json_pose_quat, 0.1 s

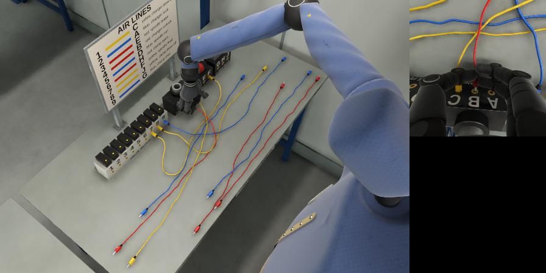R 851 -357 892, 3 -4 -100, -5 100 -5, 0, tips 0 -12 158, 15 5 160, -15 11 160. Base. Camera 125 410 2230, 36 -42 -83, -76 -65 0
{"arm": {"position": [0.851, -0.357, 0.892], "rotation": [0.017, -0.026, 0.999, -0.022], "gripper": 0.000, "thumb": [0.000, -0.012, 0.158], "index": [0.015, 0.005, 0.160], "middle": [-0.015, 0.011, 0.160]}, "base": [0.000, 0.000, 0.000]}

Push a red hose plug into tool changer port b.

{"arm": {"position": [0.855, -0.357, 0.889], "rotation": [0.017, -0.026, 0.999, -0.023], "thumb": [0.000, -0.008, 0.156], "index": [0.015, 0.001, 0.158], "middle": [-0.015, 0.008, 0.158]}}
